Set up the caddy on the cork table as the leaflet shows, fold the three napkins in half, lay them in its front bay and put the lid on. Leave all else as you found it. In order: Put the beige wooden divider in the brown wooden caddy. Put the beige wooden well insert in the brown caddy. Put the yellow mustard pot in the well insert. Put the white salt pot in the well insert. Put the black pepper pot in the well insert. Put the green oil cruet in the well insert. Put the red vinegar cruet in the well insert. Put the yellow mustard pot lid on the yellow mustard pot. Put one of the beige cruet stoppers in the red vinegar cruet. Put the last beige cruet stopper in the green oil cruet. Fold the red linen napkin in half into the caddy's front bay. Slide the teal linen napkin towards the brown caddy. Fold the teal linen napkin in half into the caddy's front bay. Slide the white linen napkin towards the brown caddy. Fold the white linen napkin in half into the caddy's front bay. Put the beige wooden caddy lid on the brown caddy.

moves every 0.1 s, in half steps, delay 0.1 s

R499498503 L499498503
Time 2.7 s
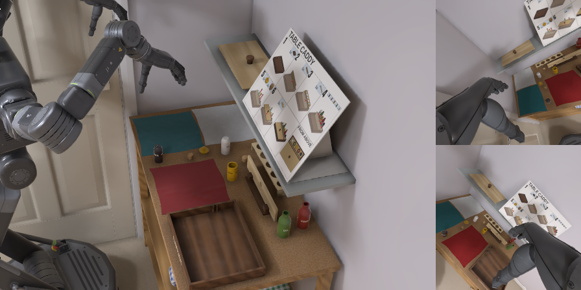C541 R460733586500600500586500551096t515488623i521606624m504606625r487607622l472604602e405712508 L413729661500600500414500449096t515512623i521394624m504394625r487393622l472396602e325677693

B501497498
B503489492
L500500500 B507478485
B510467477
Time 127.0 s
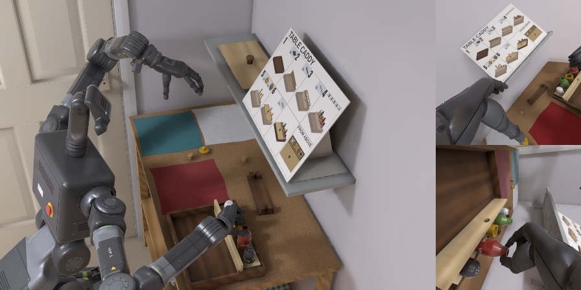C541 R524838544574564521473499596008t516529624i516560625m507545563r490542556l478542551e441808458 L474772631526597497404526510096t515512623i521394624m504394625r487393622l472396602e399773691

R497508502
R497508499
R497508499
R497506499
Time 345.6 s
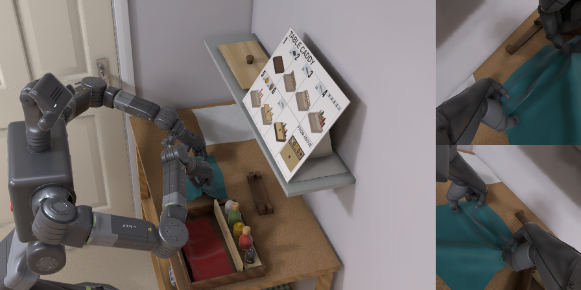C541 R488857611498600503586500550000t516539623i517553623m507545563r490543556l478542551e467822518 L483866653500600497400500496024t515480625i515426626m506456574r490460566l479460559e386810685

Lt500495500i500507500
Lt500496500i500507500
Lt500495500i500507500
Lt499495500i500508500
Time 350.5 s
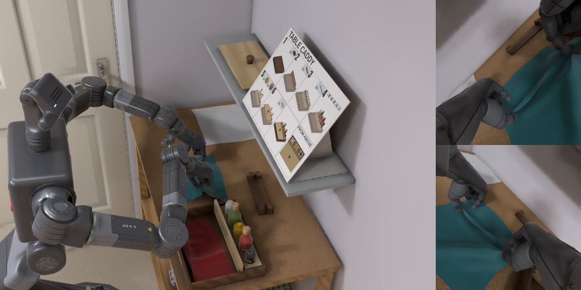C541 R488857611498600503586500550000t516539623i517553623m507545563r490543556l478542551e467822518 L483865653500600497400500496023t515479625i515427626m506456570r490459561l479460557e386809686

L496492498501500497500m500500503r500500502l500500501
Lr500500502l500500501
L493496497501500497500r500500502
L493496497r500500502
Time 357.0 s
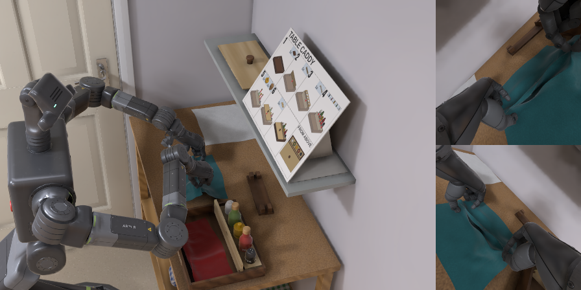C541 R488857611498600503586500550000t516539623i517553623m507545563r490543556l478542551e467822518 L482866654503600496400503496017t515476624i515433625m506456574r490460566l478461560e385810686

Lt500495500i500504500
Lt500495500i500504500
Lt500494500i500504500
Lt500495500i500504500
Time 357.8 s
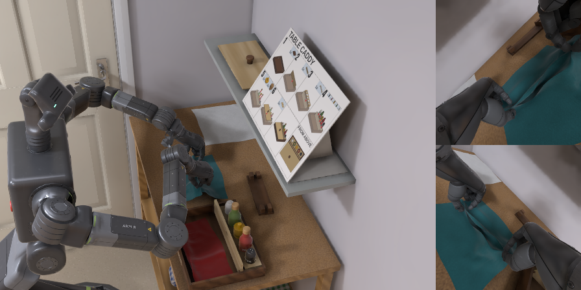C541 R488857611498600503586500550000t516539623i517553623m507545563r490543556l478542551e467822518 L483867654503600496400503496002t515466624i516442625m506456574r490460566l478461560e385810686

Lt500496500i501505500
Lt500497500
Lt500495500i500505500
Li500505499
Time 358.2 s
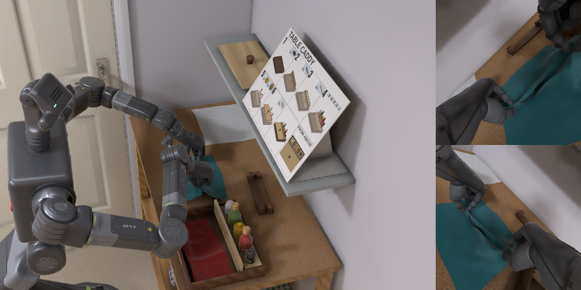C541 R488857611498600503586500550000t516539623i517553623m507545563r490543556l478542551e467822518 L482867654503600496400503496000t515462624i517446626m506456574r490460566l478461560e385810686

Lt500495500i501506499
Lt500493499i501506498
Lt500496499
Lt500493498
Lt501489497i502510497m500500498r500500498l501500498
Lt501486495i502513495m500500497r500500497
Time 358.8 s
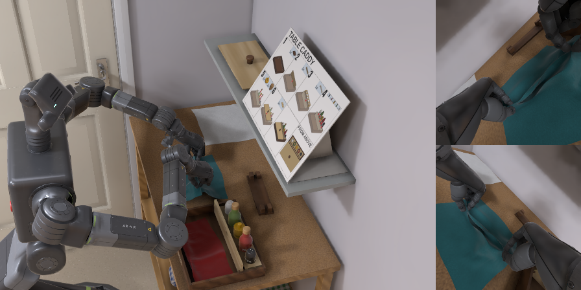C541 R488857611498600503586500550000t516539623i517553623m507545563r490543556l478542551e467822518 L482866654503600496400503496000t515462625i516447626m506456574r490460566l478461559e385810686

Lm500500497r500500497l501500497
Lm500500497r500500497
Lm500500497r500500497l500500498
Lm500500497r500500497l500500498
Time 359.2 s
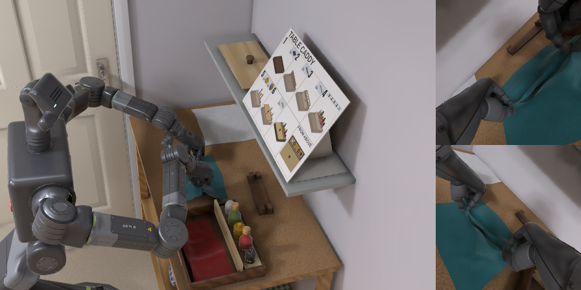C541 R488857611498600503586500550000t516539623i517553623m507545563r490543556l478542551e467822518 L482866654503600496400503496000t515461625i516447626m506456570r490460562l479461556e385810686

Lm500500497r500500497l500500498
Lm500500497r500500497l500499498
Lm500500497l500499498
Lm500500497r500499498l500499498
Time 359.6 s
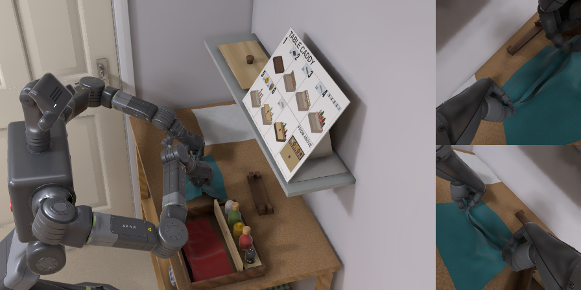C541 R488857611498600503586500550000t516539623i517553623m507545563r490543556l478542551e467822518 L482866654503600496400503496000t515461625i516447626m506456566r490460558l479460553e385810686

Lm500500497l500499498
Lm500499498
Lr499499499l500499499
hold
Lr500499499
Lr500498499
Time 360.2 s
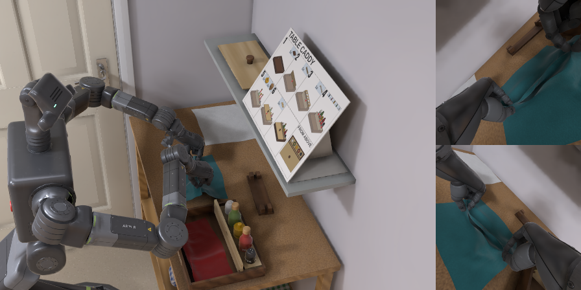C541 R488857611498600503586500550000t516539623i517553623m507545563r490543556l478542551e467822518 L482866654503600496400503496000t515461625i516447626m506455563r490458556l478458551e385810686

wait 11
L498492497
L498486497
R500498496 L498480497
L497476495
R499496494 L494470494
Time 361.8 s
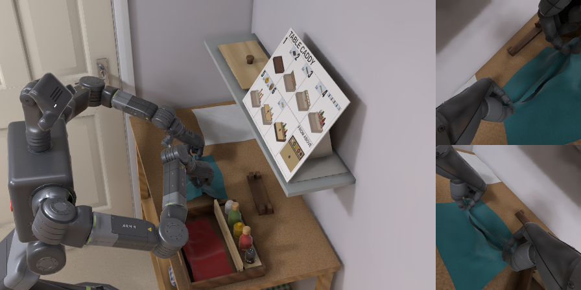C541 R488857611498600503586500550000t516539623i517553623m507545563r490543556l478542551e467822518 L482865654503600496400503496000t515461625i516447626m506455563r490457556l478458551e384809686

R497496495 L494464494498500501500
R497494492503502501500 L493460493
R497488492 L493460493498498501500
R499476491 L492458491
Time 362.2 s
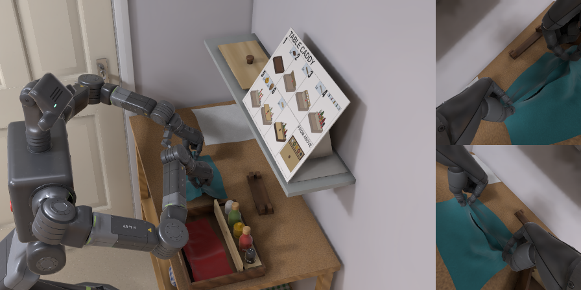C541 R488857610498600503587500550000t516539623i517553623m507545563r490543556l478542551e467822518 L481859653503600496400503496000t515461625i516447626m506455563r490457556l478458551e384807687

R499464491 L491456489498498501500
R499456491503500501500 L489456490
R499452491503502501500e511476495 L489452490498500501500
R499452491 L489452490498500501500
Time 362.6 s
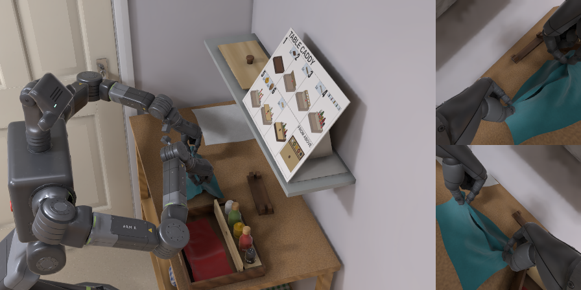C541 R488850609497600505587500549000t516539623i517553623m507545563r490543556l478542551e468819516 L480850651503600495400502494000t515461625i516447626m506455563r490457556l478458551e383804688

R498452489501502502500 L488452489498498501500
R498452489 L488452489498498501500
R500450488 L488450489498498501500
R498452489503500501500 L491450489
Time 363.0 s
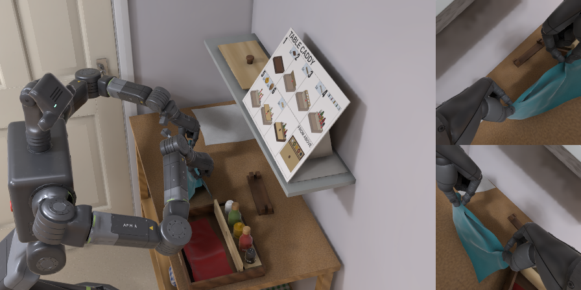C541 R488841607496600506588500548000t516539623i517553623m507545563r490543556l478542551e470814516 L478841649502600493400502494000t515461625i516447626m506455563r490457556l478458551e383801689

R498454489503502501500 L489454490498500501500
R497458492 L491458489497500502500
R499460494 L490462492
R499466494 L494468494
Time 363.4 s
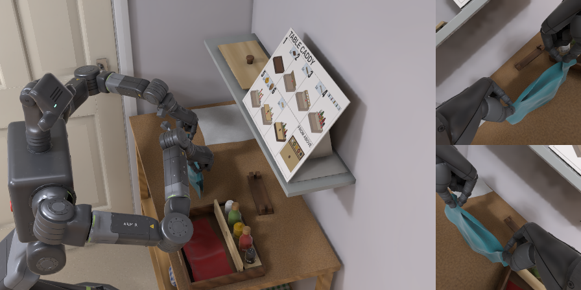C541 R488833606496600507588500548000t516539623i517553623m507545563r490543556l478542551e471811516 L476833648501600492400501493000t515461625i516447626m506455563r490457556l478458551e383798689

R499474494 L494474494
R497486495501500502500 L497484495
hold
hold
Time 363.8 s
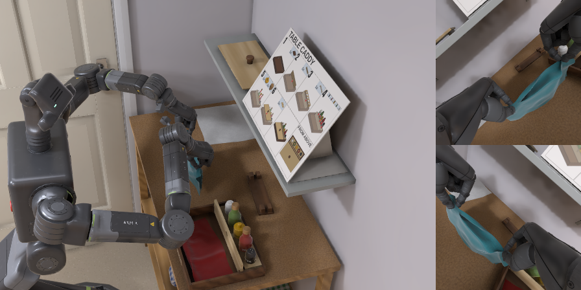C541 R487829606495600507588500548000t516539623i517553623m507545563r490543556l478542551e472810516 L475829647501600491400500493000t515461625i516447626m506455563r490457556l478458551e384797689

hold
hold
hold
hold
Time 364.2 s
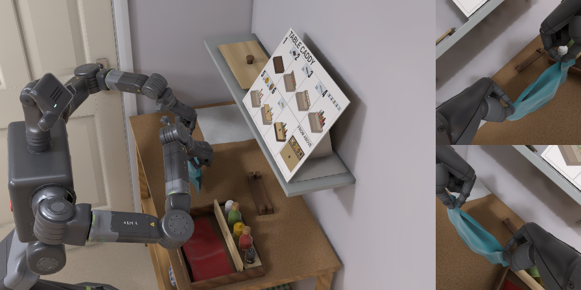C541 R487829606495600508588501548000t516539623i517553623m507545563r490543556l478542551e472810516 L475829647501600491400500493000t515461625i516447626m506455563r490457556l478458551e384797689

L499496498500498500500
hold
hold
hold
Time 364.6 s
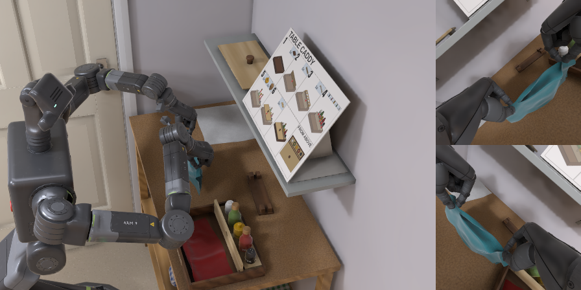C541 R487829606495600508588501548000t516539623i517553623m507545563r490543556l478542551e472810516 L475829647501600491400500492000t515461625i516447626m506455563r490457556l478458551e384797689

L498498497
hold
R500496496 L499498494
R500490486 L499496484
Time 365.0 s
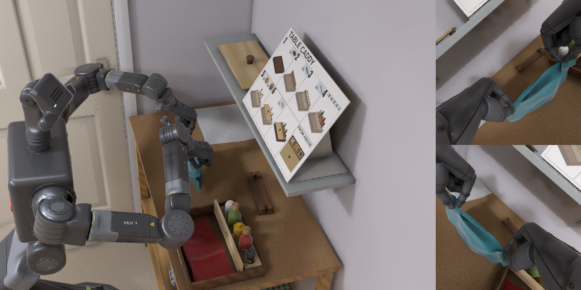C541 R487829606495600508588501548000t516539623i517553623m507545563r490543556l478542551e472810516 L475829647501600491400500492000t515461625i516447626m506455563r490457556l478458551e384797689

R502482473 L500496469
R501474457 L503494451
R503470444e508486455 L504494439
R506472437 L507494432
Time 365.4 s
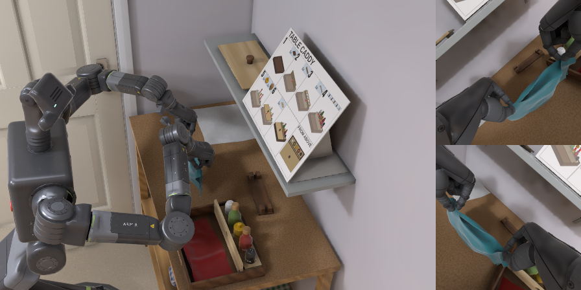C541 R488825600495600508588500548000t516539623i517553623m507545563r490543556l478542551e473808510 L476828641501600491400500492000t515461625i516447626m506455563r490457556l478458551e389798687

R509478435 L510496433
R511488434500500500500 L513498433
R514494435 L514496435
R515496434 L515496434
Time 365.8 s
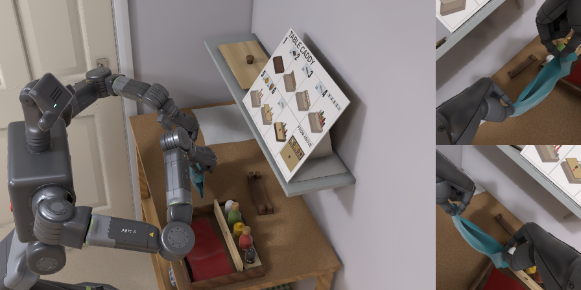C541 R490822588496600508588500547000t516539623i517553623m507545563r490543556l478542551e473808499 L478828628501600491400500492000t515461625i516447626m506455563r490457556l478458551e399799683

R517496433 L517498433
R517498433 L518498435
R517498433 L515498434
R517498433 L515496434
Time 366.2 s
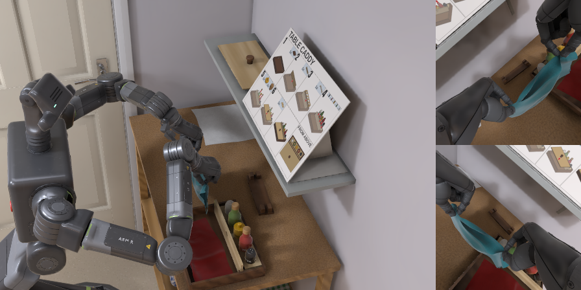C541 R494822575496600508588500547000t516539623i517553623m507545563r490543556l478542551e471809487 L482828616501600491400500492000t515461625i516447626m506455563r490457556l478458551e409800677

R517498433 L515498434
R517500433 L517498436
R517498433e481494439 L517498436
R515498434e478492438 L517498436
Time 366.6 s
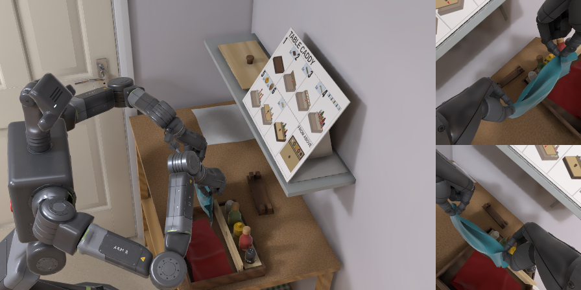C541 R498822562496600508588500548000t516539623i517553623m507545563r490543556l478542551e468809475 L485828603501600491400500492000t515461625i516447626m506455563r490457556l478458551e419800669

R515496434 L517498436
R517498436 L515498437
R517498436 L516498438
R518498437 L516500438
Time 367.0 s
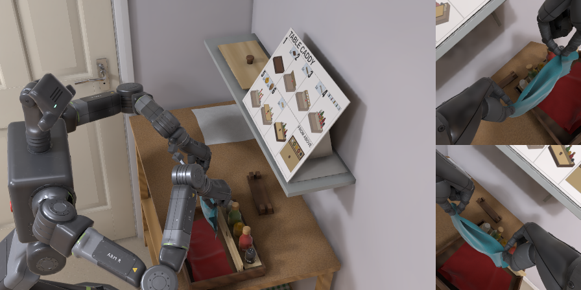C541 R501822550496600508588500548000t516539623i517553623m507545563r490543556l478542551e463808464 L489828591501600492400500492000t515461625i516447626m506455563r490457556l478458551e428800659

R518500437 L516500438
R520506441 L518506442
R520512445 L521512447
R523522453 L523524457
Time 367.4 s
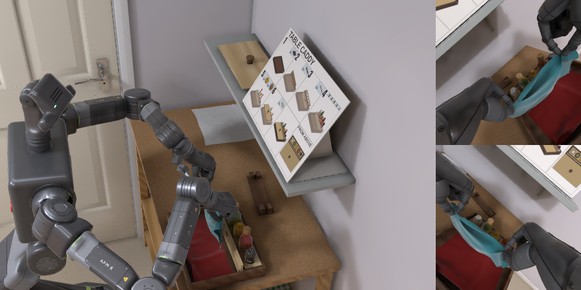C541 R505823537495600508588500548000t516539623i517553623m507545563r490543556l478542551e457808455 L493829579501600492400500492000t515461625i516447626m506455563r490457556l478458551e434799649

R525530464 L525530468
R524538478 L522536479
R520540487 L520538487
R515534493 L513534494
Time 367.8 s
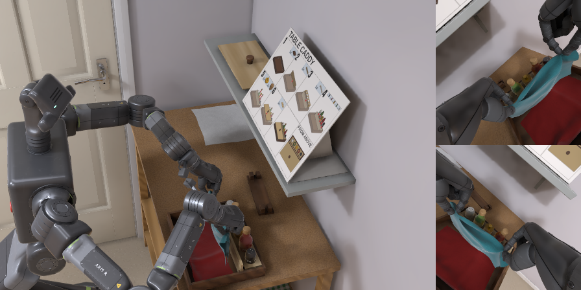C541 R511829531495600508588500548000t516539623i517553623m507545563r490543556l478542551e454810452 L498835573500600492400500492000t515461625i516447626m506455563r490457556l478458551e436802644

R508524497 L508524497
L503510501
R499502503 L499502503
hold
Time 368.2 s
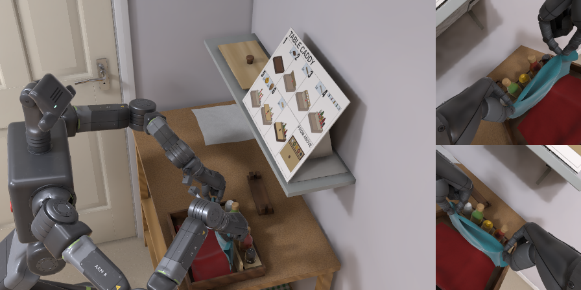C541 R512834530495600508588500548000t516539623i517553623m507545563r490543556l478542551e453811452 L500840572501600492400500492000t515461625i516447626m506455563r490457556l478458551e436804643

hold
hold
hold
hold
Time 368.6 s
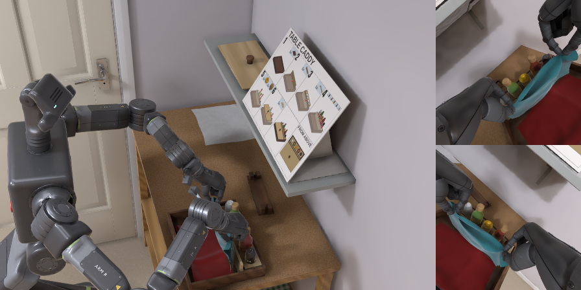C541 R513834530495600508588500548000t516539623i517553623m507545563r490543556l478542551e453811452 L500840572501600491400500492000t515461625i516447626m506455563r490457556l478458551e436804643

R495498503 L498498504
R496498505
hold
L497498502
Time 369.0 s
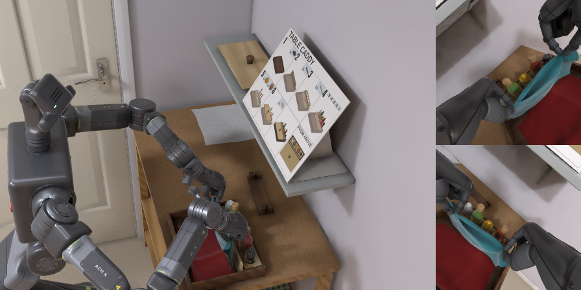C541 R512834530496600508588500548000t516539623i517553623m507545563r490543556l478542551e453811452 L500840572501600492400500492000t515461625i516447626m506455563r490457556l478458551e436804644

hold
hold
hold
R501502502 L500504504
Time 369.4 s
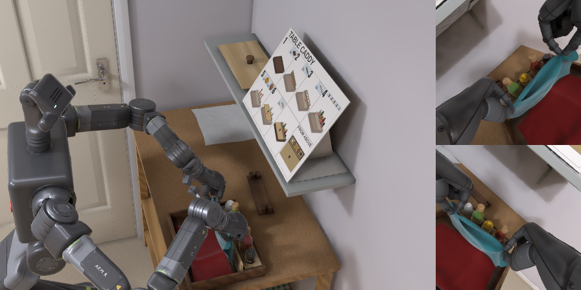C541 R512834531495600508588500548000t516539623i517553623m507545563r490543556l478542551e454811452 L500840573501600491400500492000t515461625i516447626m506455563r490457556l478458551e436804644

R504508502 L503512508
R505514504 L504518507
R499514503 L500516504
R491514501 L493512500
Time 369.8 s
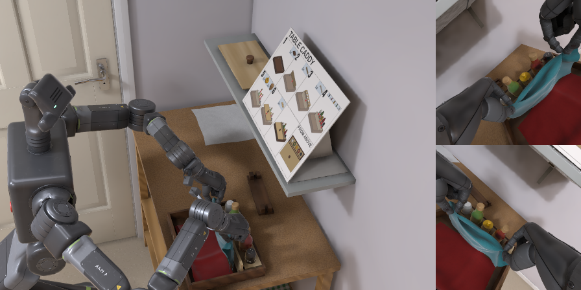C541 R513836531495600508588500548000t516539623i517553623m507545563r490543556l478542551e453812452 L501843573501600491400500492000t515461625i516447626m506455563r490457556l478458551e436805644

R481514495 L485512498
R470516493 L475512494
R464518492 L471514495
R460520492 L467514492
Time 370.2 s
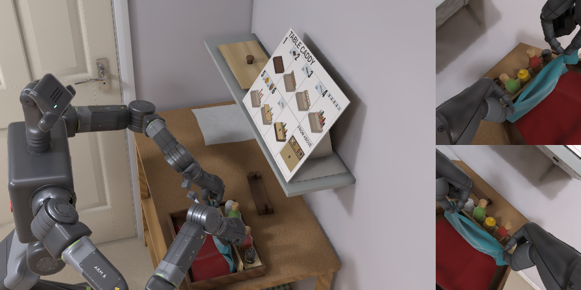C541 R510840530496600508588500548000t516539623i517553623m507545563r490543556l478542551e450813449 L498846573501600491400500492000t515461625i516447626m506455563r490457556l478458551e435807645

R459522490 L467518492
R459524490 L467518492
R461524491 L470520493
R461526491 L471522495
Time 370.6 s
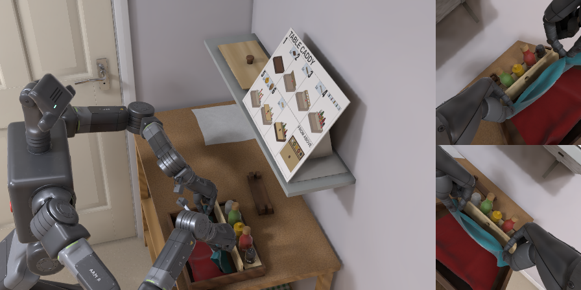C541 R503844528496600508588500548000t516539623i517553623m507545563r490543556l478542551e446813445 L493849571501600491400500492000t515461625i516447626m506455563r490457556l478458551e434809645

R463528493 L471522495
R464530492e476490477 L471522495
R467530492 L472522494
R467530492 L475524494
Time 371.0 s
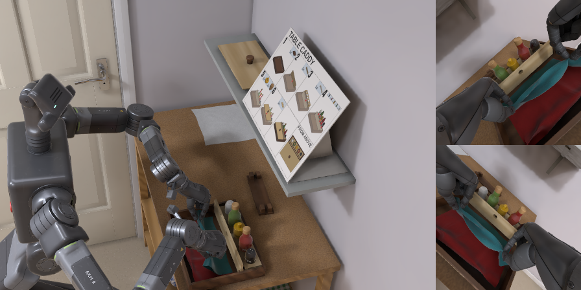C541 R496850526496600508588500547000t516539623i517553623m507545563r490543556l478542551e440812440 L487854569501600492400500492000t515461625i516447626m506455563r490457556l478458551e433813646

R470532493 L476522496
R474530495 L479522497e492522498
R478528495 L479520497
R482522497 L483516496
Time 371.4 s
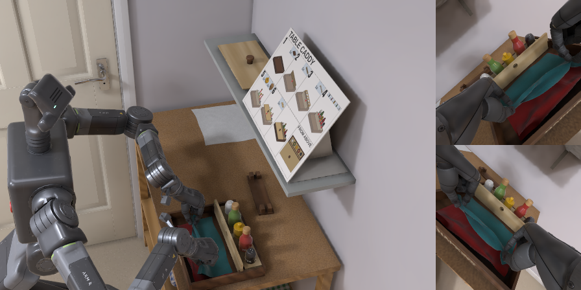C541 R490857524496600508588500548000t516539623i517553623m507545563r490543556l478542551e437812437 L483859568501600491400500492000t515461625i516447626m506455563r490457556l478458551e431816646

R485518498 L486512497
R491510501
hold
R498498501
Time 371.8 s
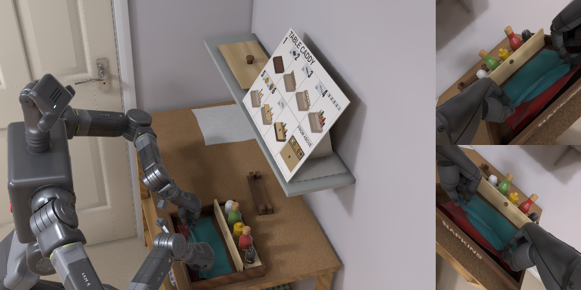C541 R488860524496600508588500548000t516539623i517553623m507545563r490543556l478542551e435812437 L481861568501600492400500492000t515461625i516447626m506455563r490457556l478458551e431818646

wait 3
Rr499501500 Lt501487496i502513496
Rt500504499i500497499m500500502r499500502l500500501 Lt500492497i501508497m500500502r500501502l500501501
Rt499497501i499505501m500499504r500499504l501497503 Lt500502499i500498499m500501503r500501504l501501502
Rt499492502i498510502m499498509r500497508l501498507 Lt500508499i499490499m500500508r500503507l501502507
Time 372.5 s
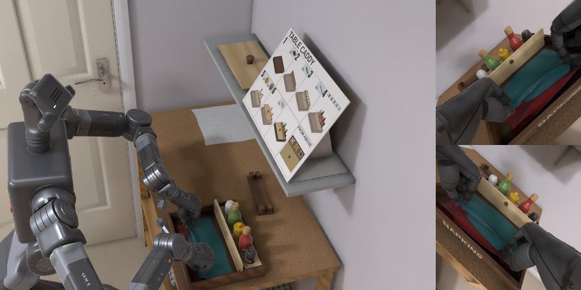C541 R488860524495600508588500548000t516539623i517553623m507545564r490543557l478541552e435812436 L481861568501600491400500492000t515462625i516447626m506455564r490458557l478459552e431817646

Rt499491502i498511502m499499505 Lt500509500i499489500m500501509r500502508
Rt500494501i499507501l500500504 Li499491500m500501507r500501505
Rm500500502r500500502l500500502 Lt500503500m500501504r500500502l500501502
Rm500500502r500500502 Li500499500r500500501l500500501
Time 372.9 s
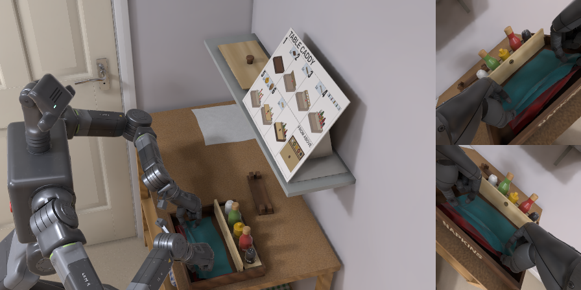C541 R488860524496600508588500548008t515531624i515563625m506544570r490540564l479539558e435812436 L481861568501600491400500492009t515470625i515437625m506456573r490460565l479460558e431817646

Rm500500502 Lr500500501l500500501
Rm500500502
hold
hold
Rm500500501
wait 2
R498490501 L496492500
R498484501 L494484501
